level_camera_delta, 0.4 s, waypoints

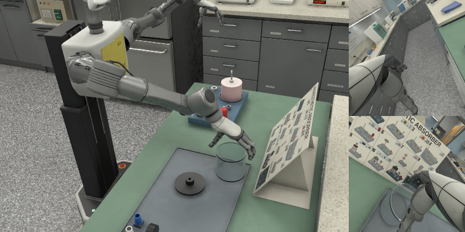R 158 842 995, -1 100 1, 89 1 -45, 104, tips 7 -27 126, 25 128 125, 6 129 125, -11 129 122. L 154 680 1890, -1 100 0, -100 -1 -5, 104, tips 9 10 133, 25 -112 135, 7 -113 135, -11 -113 131. Base. Camera 954, -4 56 83, 100 7 0

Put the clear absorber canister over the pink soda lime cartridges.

R500512500500500500500t499504502i500492505m500493504r500492505 L500500500 B500500500
